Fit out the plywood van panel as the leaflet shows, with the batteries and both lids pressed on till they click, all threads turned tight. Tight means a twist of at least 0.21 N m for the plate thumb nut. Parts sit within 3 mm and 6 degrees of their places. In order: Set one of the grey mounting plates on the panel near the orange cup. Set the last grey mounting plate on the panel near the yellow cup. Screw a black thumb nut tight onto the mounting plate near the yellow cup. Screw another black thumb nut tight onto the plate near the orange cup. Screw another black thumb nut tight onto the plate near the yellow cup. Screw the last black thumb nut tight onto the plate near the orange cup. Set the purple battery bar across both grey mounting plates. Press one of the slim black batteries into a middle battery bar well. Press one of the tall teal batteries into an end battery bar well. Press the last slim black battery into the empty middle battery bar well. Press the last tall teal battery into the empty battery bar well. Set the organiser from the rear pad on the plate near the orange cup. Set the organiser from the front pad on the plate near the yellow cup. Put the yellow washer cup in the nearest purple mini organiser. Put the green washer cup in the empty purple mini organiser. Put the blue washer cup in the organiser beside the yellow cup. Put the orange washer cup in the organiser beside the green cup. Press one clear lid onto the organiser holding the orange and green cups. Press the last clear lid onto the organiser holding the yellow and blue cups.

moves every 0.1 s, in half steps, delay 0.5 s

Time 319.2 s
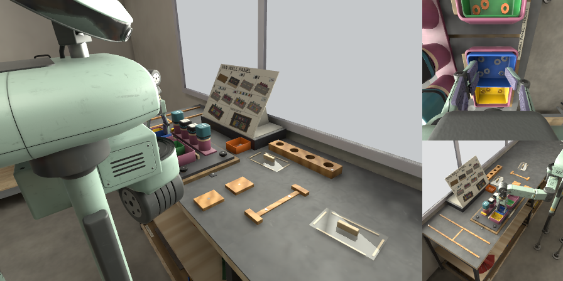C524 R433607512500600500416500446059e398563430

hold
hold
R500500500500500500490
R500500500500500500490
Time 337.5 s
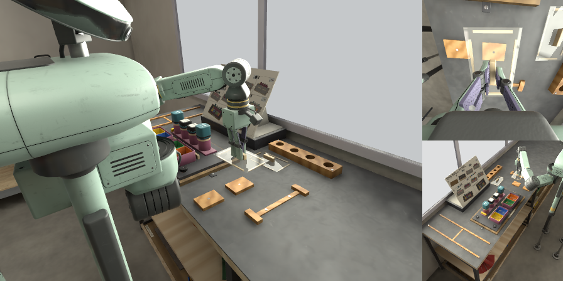C524 R510592431501600500580499560011e424554445

R402512586500502500500e444502446
R404518585500504500500e454496448
R406524581e464504461
R418524572503502501500
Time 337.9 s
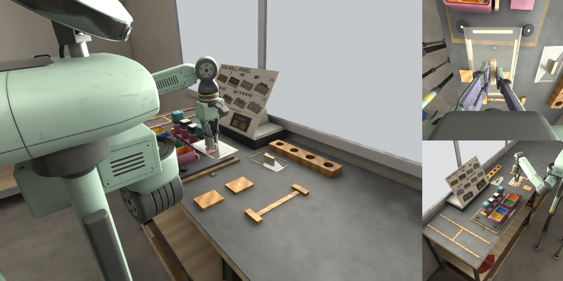C524 R489591449500600500582500558011e404554432

R431524562503502501500
R451528547
R470528530e494502492
R485518515e497494493
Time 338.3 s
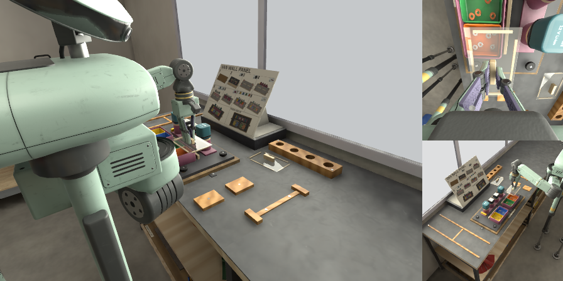C524 R468594467501600499583500556011e393554421

Re498494494
hold
hold
R500502500
